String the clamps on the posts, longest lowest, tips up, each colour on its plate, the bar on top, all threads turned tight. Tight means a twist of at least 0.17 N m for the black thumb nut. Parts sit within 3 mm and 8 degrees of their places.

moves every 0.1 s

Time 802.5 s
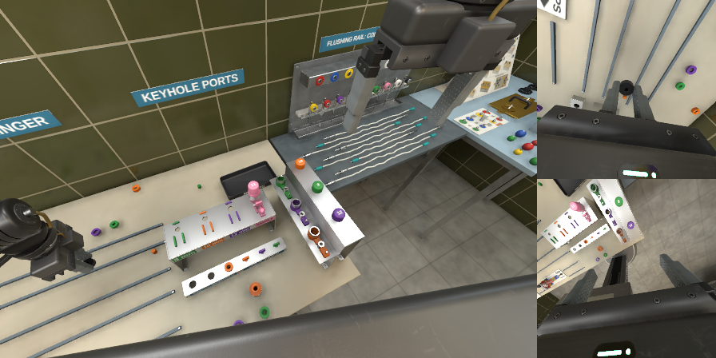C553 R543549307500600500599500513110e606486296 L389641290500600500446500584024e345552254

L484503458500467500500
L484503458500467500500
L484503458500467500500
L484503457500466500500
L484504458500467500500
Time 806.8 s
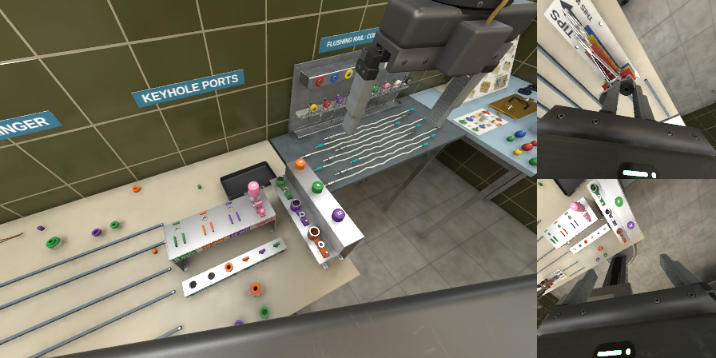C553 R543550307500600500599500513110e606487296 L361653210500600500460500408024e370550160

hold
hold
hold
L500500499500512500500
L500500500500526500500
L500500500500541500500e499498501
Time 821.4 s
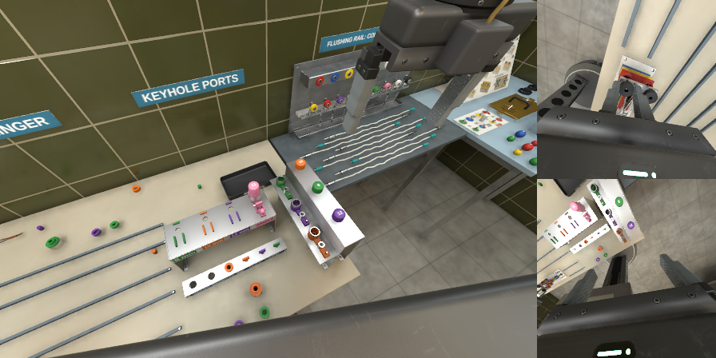C553 R543549307500600500599500513110e606487296 L361654210500600500454500589024e370548161

L503500499499556500500
L503500499500556500500
L503500499500556499500e499498501
L503500498499556499500
L503500498499555499500e498499502
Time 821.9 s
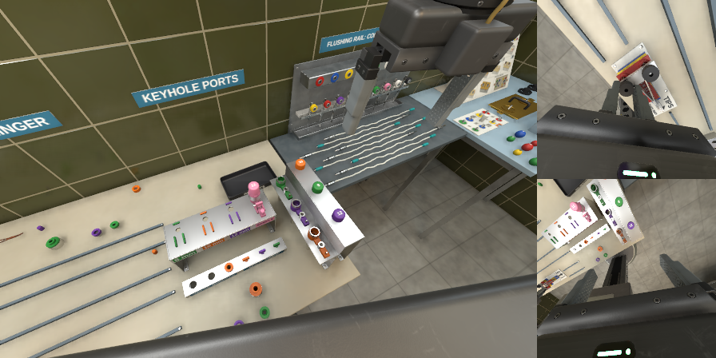C553 R543550307500600500599500513110e606487296 L361654210500600500549500587024e369547162

L503500498499556500500
L502500498499556500500e499499501
L502500498499556500500
L502500498499557499500e499500501
L502500497499556499500
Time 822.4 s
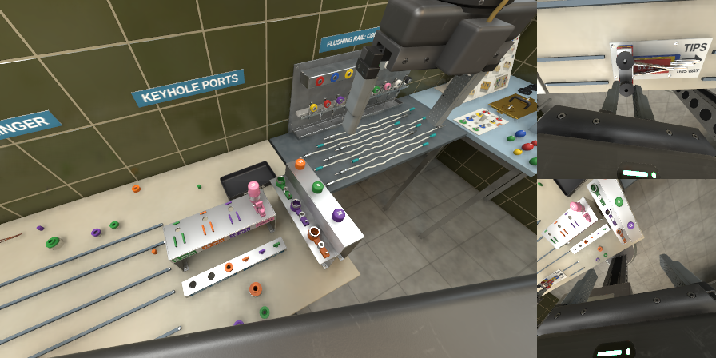C553 R543549307500600500599500513110e606486296 L361654210500600500600500506024e368546162

L502500497500556500500
L501500497500555500500e501498499
L501500497499554500500
L501500497499545500500
L501500498499534500500e499499501
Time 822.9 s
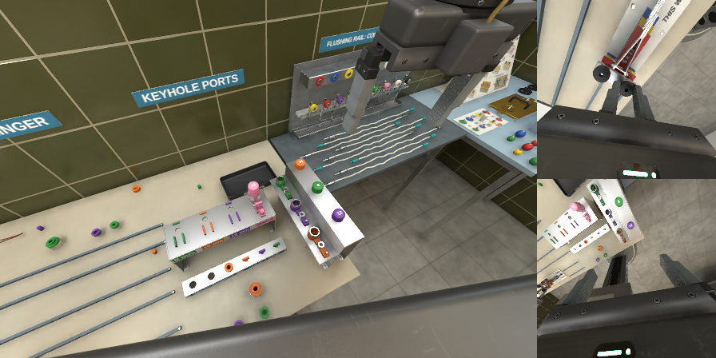C553 R543549307500600500599500513110e606486296 L361654210500600501567501426024e368545163

L501500498499520500500
hold
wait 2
L500500500500500500500
hold
hold
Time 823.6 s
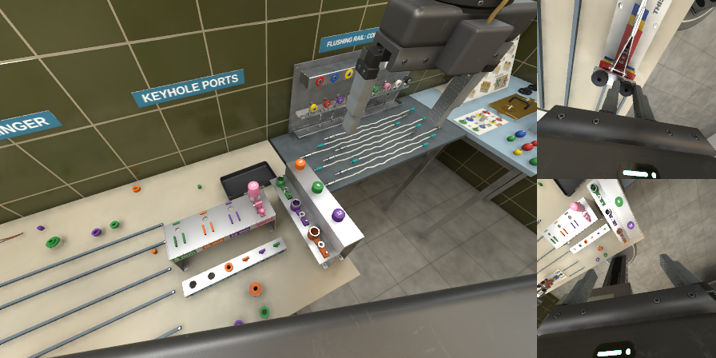C553 R543549307500600500599500513110e606487296 L361654210499600500557501418024e368546163

hold
L501500499499487500510
L501500498499473500509
L501500498500460500500e501500499
L501500498500450500500e502502497
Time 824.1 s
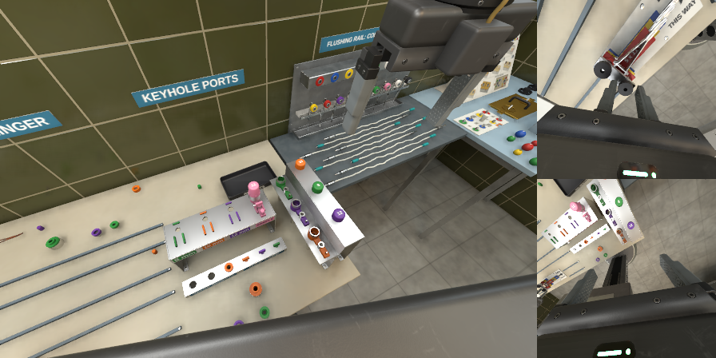C553 R543549307500600500599500513110e606487296 L362654210499600500581500441033e368545163

L500499499500445500500
L500500500500444500500e501501498
L500500501500444500500
L500500501500444500500e501502498
L500500500500444500500
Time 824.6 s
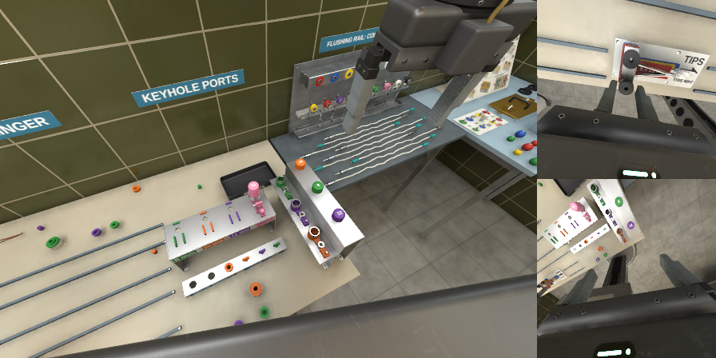C553 R543550307500600500599500513110e606487296 L362654210500600499590500544033e368546163

L500500499500445500500e503503496
L500500500500444500500
L500500500500445500500
L500500500500445500500e502502497
L500500500500444500500
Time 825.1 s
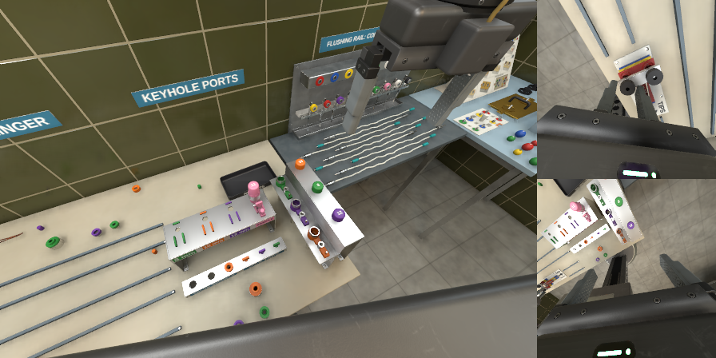C553 R543550307500600500599500513110e606487296 L362654210500600500512500599033e369547162

L500500500500444500500
L500500500500445500500e501502499
L500499500500444500500
L500499500500444500500e502503498
L500500500500444500500
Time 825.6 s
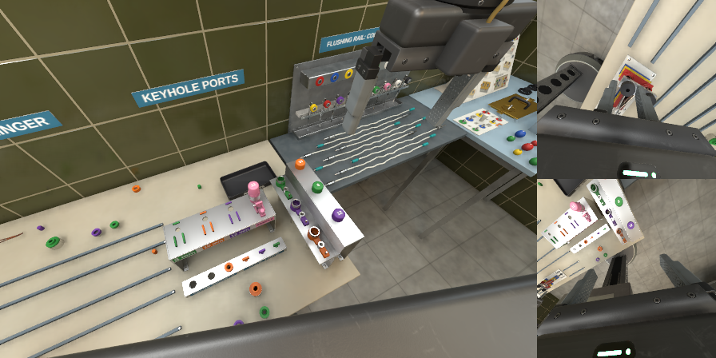C553 R543549307500600500599500513110e606487296 L361654210500600500424500564033e369548161

L500500501500445500500e501505499
L500500500500444500500
L500500500500444500500
L501500500500444500500e500502500
L501500500500444500500
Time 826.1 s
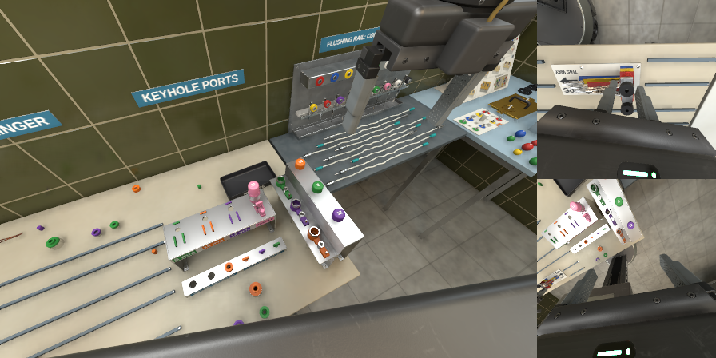C553 R543549307500600500599500513110e606487296 L362654210500600500404500471033e370549161

L500500500500444500500e501503499
L500500500500445500500
L500500500500445500500e500503500
L500499500500446500500
L500500500501453500500
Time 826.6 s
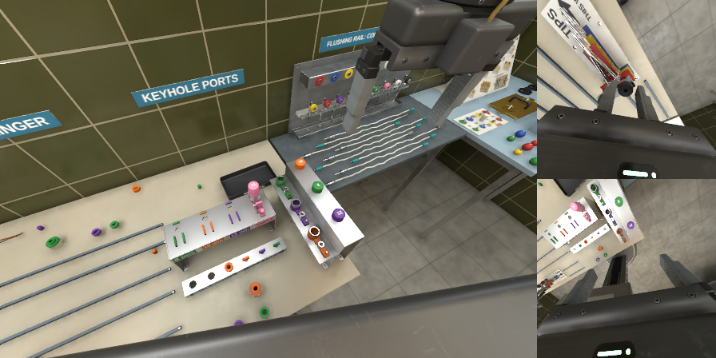C553 R543549307500600500599500513110e606486296 L361654210499600500469500405033e370550160

L500500500501467500486e502501498
L500500500500492500500
L500500500500517500500
L500500499499538500500e500500500
L500500499499550500500
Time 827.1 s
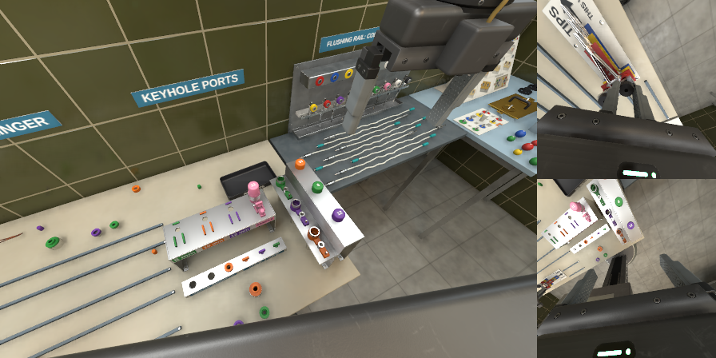C553 R543549307500600500599500513110e606486296 L361654210499600500463500407024e370550160

L500500499500556500500e501500499
L501500499500557500500
L501500499500556500500e500499500
L501500499499555500500
L501500500499556500500e497499503
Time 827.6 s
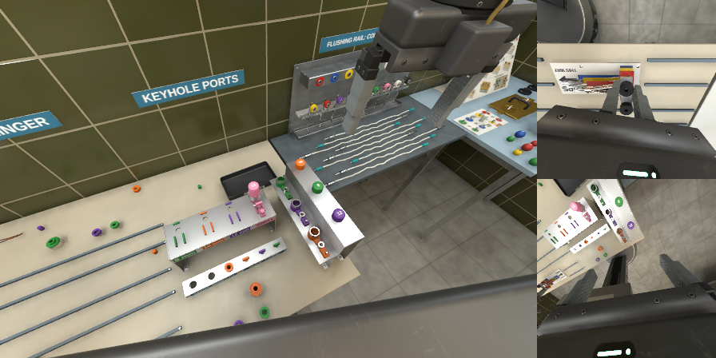C553 R543550307500600500599500513110e606486296 L361655210500600501401500489024e370550160

L501500500499556500500
L502500500500557500500e500499500
L502500499500556500500
L502500499500557500500e499500502
L502500499500556500500
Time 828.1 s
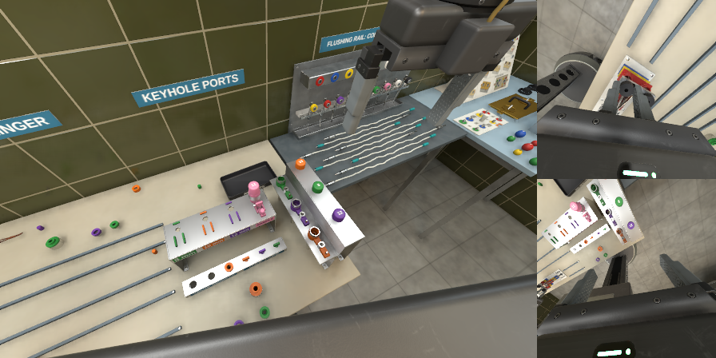C553 R543549307500600500599500513110e606486296 L361654210500600500437500578024e370548161

L502500499500556500500e498499503
L502500499499556500500e498499502
L503500499499556500500
L503500499499556499500e498500502
L503500498499556499500
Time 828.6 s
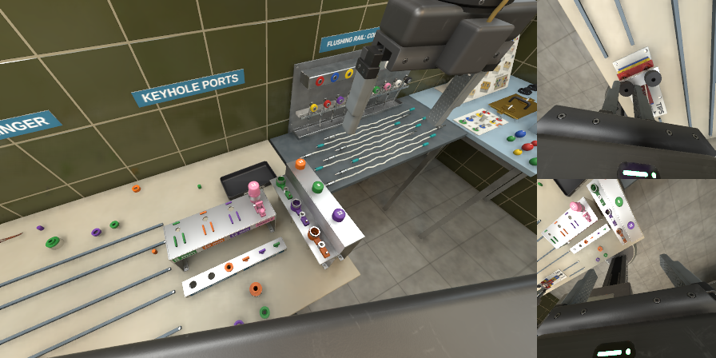C553 R543549307500600500599500513110e606486296 L361654210500600500521500598024e369548162

L503500498499556499500
L502500498499556500500e499499501
L502500498499556500500
L502500498499556499500
L502500498499555499500e499496500
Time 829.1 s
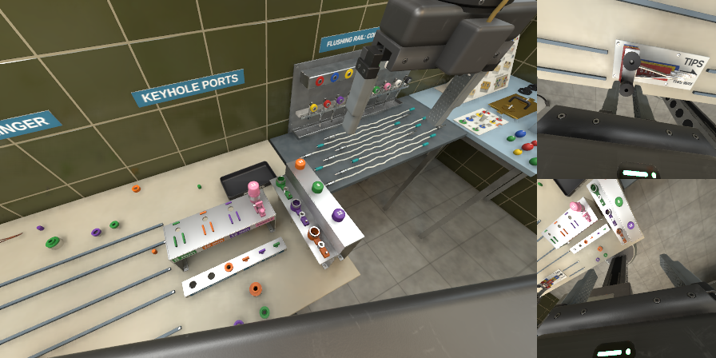C553 R543549307500600500599500513110e606486296 L361654210500600500596500526024e368546163

L502500498499557500500
L502500498500556500500e501499499
L501500497500556500500
L501500498499554500500e500500500
L501500498499547500500
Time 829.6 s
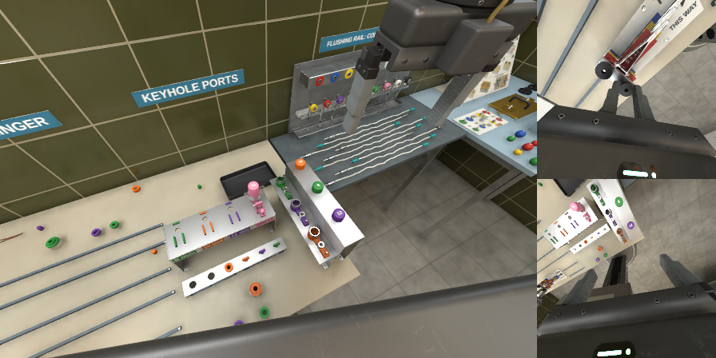C553 R543549307500600500599500513110e606486295 L361654210499600500576501435024e368546163

L501500498499535500500
L501500498499520500500
hold
hold
hold
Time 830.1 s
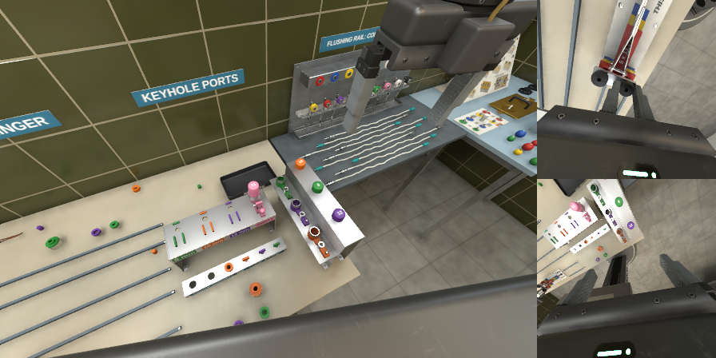C553 R543549307500600500599500513110e606486295 L361654210499600500558501418024e368545163

L501500498500487499510
L501500498500473499500e500501500
L501500498499459500500
L501500498499449500500e501503498
L500500500500444500500
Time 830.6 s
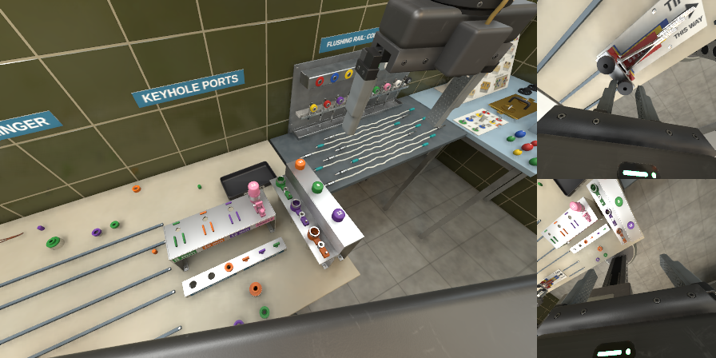C553 R543550307500600500599500513110e606486296 L362655210500600500594500467034e368546163

L500499501500443500500
L500499500500443500500e501502499
L500500500500444500500
L500500500500443500500e502503497
L500500500500443500500
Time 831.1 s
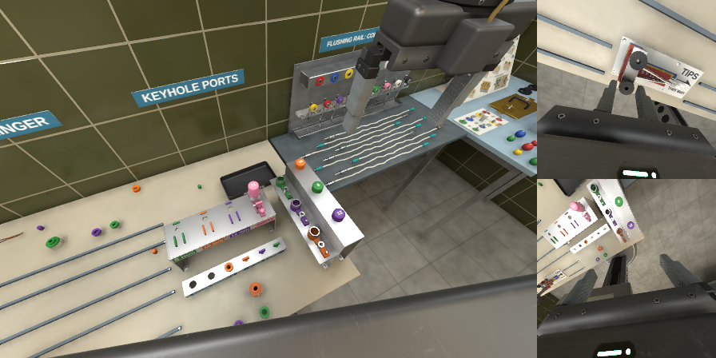C553 R543549307500600500599500513110e606486296 L362654210500600500578500562034e368547162

L500500500500443500500e501504499
L500500500500443500500
L500500500500443500500
L500500500500444500500e501502499
L500500500500444500500
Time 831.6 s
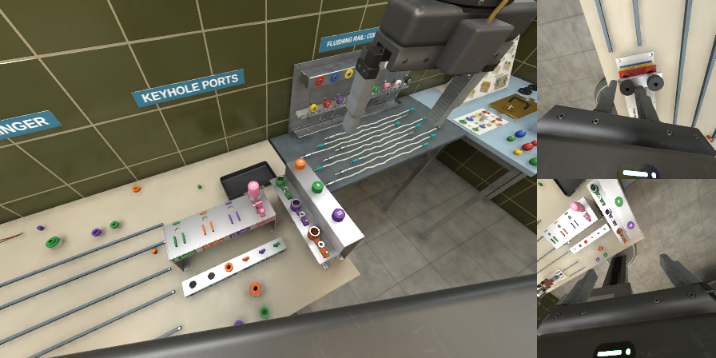C553 R543549307500600500599500513110e606486296 L361654210500600500489500599034e369547162

L500500500500443500500e501503499
L500500500500443500500
L500500500500443500500e501503499
L500500500500443500500
L500500500500444500500e501504499
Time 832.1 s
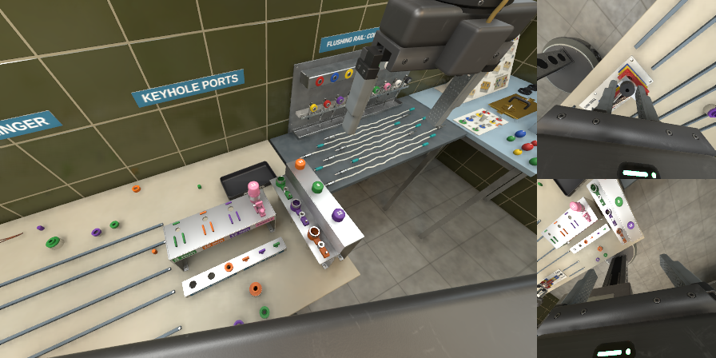C553 R543549307500600500599500513110e606486296 L361655210500600501414500552034e369549161

L500500500500444500500
L500499500500444500500e501503499
L501499500500444500500
L501500500500443500500e501504499
L500500500500444499500
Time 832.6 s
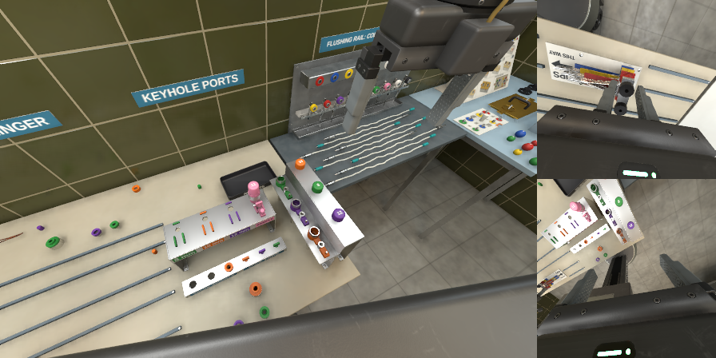C553 R543549307500600500599500513110e606486296 L362654210500600500415500447034e370550160

L500500500500445500500
L500500500500454500500e500502500
L500500500500467500485
L500500500501492500500
L500500500500517500500
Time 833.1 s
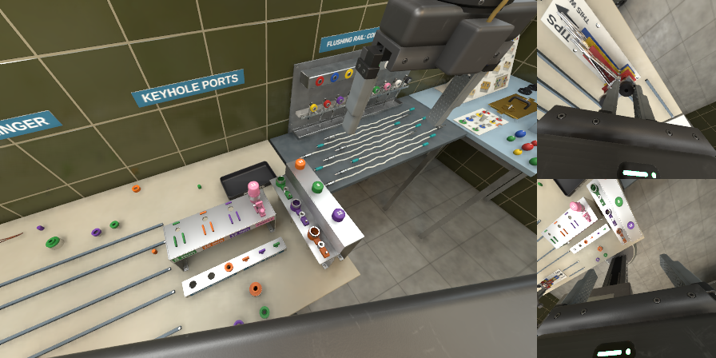C553 R543549307500600500599500513110e606486296 L361654210500600501453500412024e370550160

L500500499500538500500e500499500
L500500499500550500500
L500500500500554500500e500500500
L501500500500556500500
L501500500500556500500e499498501
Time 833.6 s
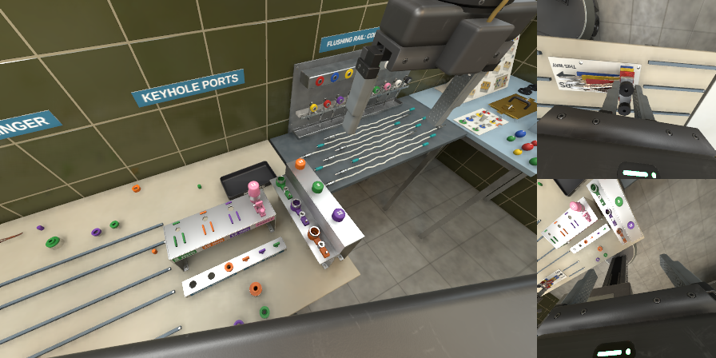C553 R543549307500600500599500513110e606486296 L361654210500600501402500482024e370549160

L501500500500556500500e499500501
L501500500500556500500
L502500500500556500500
L502500500500556500500e499499501
L502500500500556500500
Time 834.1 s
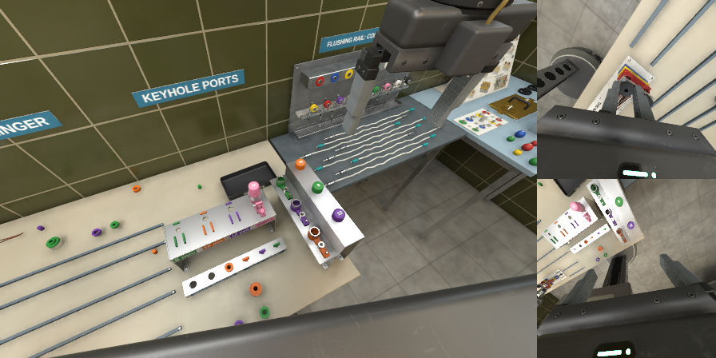C553 R543550307500600500599500513110e606486296 L361655210500600500431500572024e369549161

L502500500500556500500
L503500499500556500500e500499500
L503500499500556500500
L503500499500556500500
L503500499500556499500e499498501
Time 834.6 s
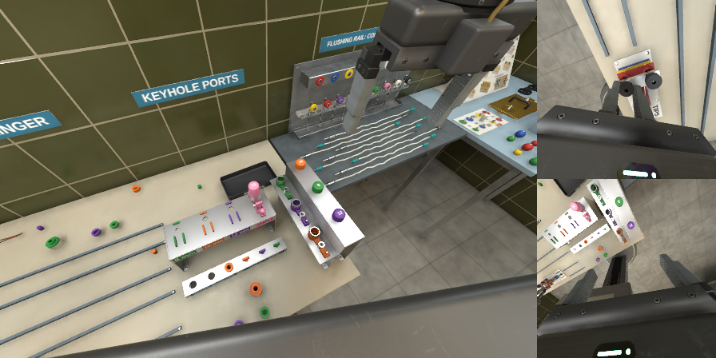C553 R543549307500600500599500513110e606486295 L361655210500600500522500598024e369547162

L503500498499555499500
L503500498499556500500e499499501
L503500498499555500500
L503500498499555500500e499499501
L502500497499555499500
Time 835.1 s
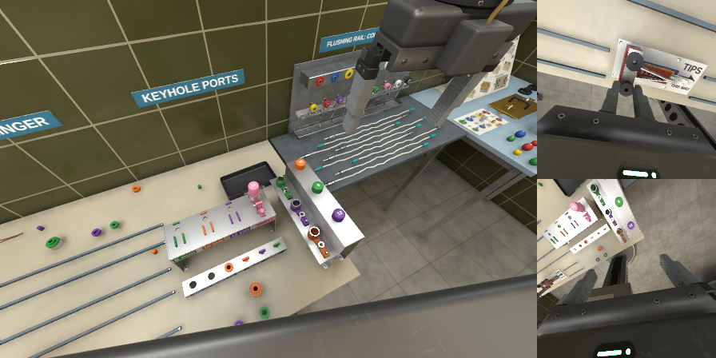C553 R543549307500600500599500513110e606486295 L361655210499600500590501544025e368547162

L502500498499556499500e499499501
L500500501500489501500
hold
hold
hold
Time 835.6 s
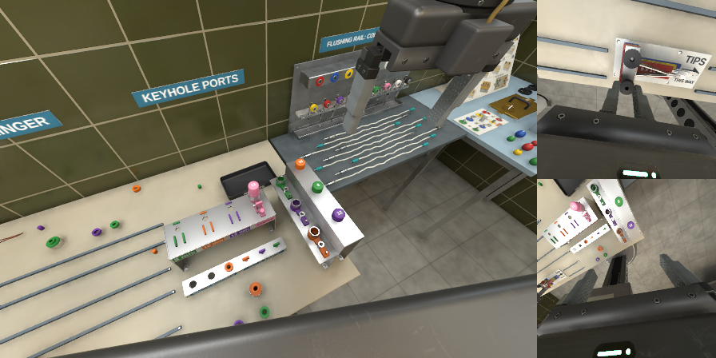C553 R543549307500600500599500513110e606486296 L361655210499600499594501535024e368546163

hold
L500500501501500500490
hold
hold
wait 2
L500500502500504500500
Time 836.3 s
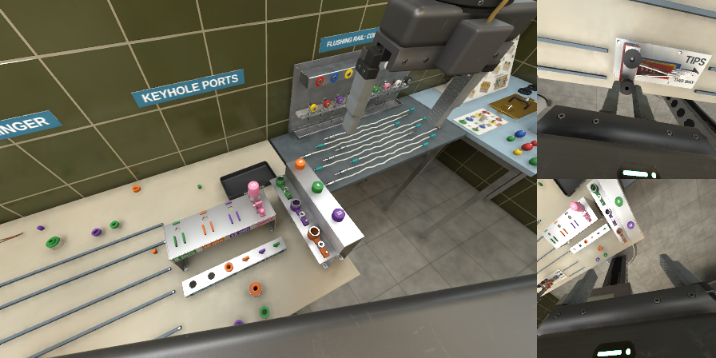C553 R543549307500600500599500513110e606486296 L361655210499600500594501535023e368546163

L500500502500507500500
L500500502500508500500
L500500502500507500500
hold
hold
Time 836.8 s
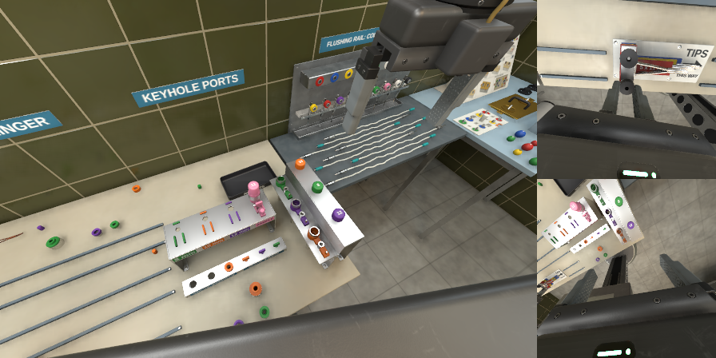C553 R543549307500600500599500513110e606486296 L361655210499600499597501526023e368546163

L500500502501502500500
L500500502501507500500
L500500502500512500500e501502498
L500500502500513500500
L500500502501512500500
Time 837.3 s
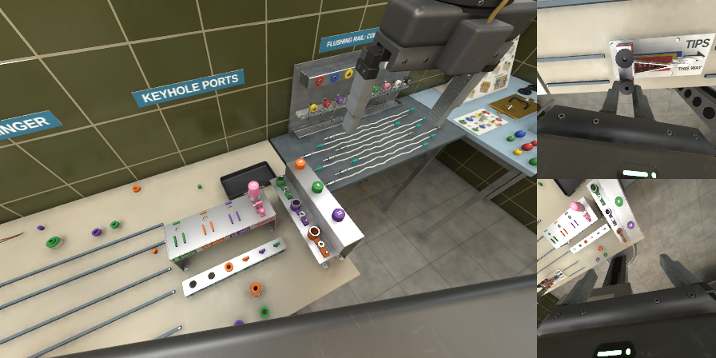C553 R543549307500600500599500513110e606486296 L361655210499600499599501512023e368546163

hold
L500500502500503500500
hold
hold
L501500502501505500500
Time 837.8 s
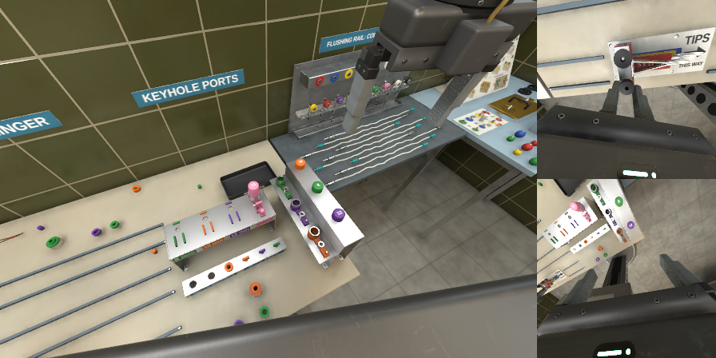C553 R543549307500600500599500513110e606486296 L361655210499600499600501507023e368546163

L501500502501508500500
L501500502501509500500
L501500502500507500500
L501500502500505500500
hold
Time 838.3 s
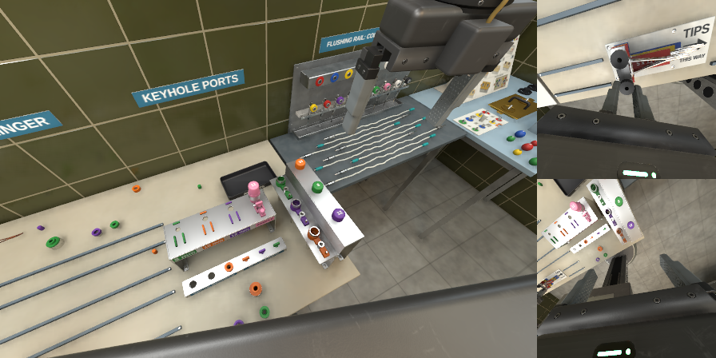C553 R543549307500600500599500513110e606486296 L361655210499600500600501497023e368546163

hold
L500500500500500500500
hold
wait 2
L500500501500500500513
hold
